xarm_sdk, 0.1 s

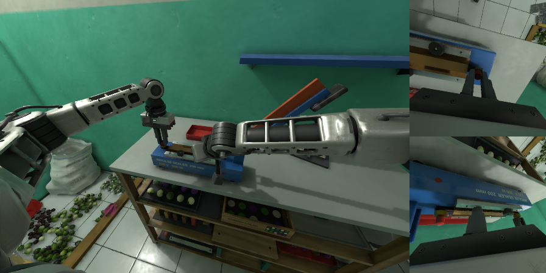R 463 177 93, 45 44 -78, -70 72 0, 0. L 473 362 103, 0 0 -100, -14 99 0, 15. Base. Camera 122 34 427, 77 32 -56, 38 -93 0
right.set_servo_cartesian([463.2, 176.9, 93.3, -180.0, 39.0, -135.8])
right.set_gripper_position(0)
left.set_servo_cartesian([473.0, 362.2, 102.9, 179.9, -0.2, -172.0])
left.set_gripper_position(116)
base.move(0.0, 0.0, 0.0)

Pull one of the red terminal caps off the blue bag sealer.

right.set_servo_cartesian([463.7, 176.0, 84.5, -180.0, 38.1, -136.0])
left.set_servo_cartesian([473.9, 362.6, 112.9, 180.1, -0.1, -172.0])
left.set_gripper_position(0)
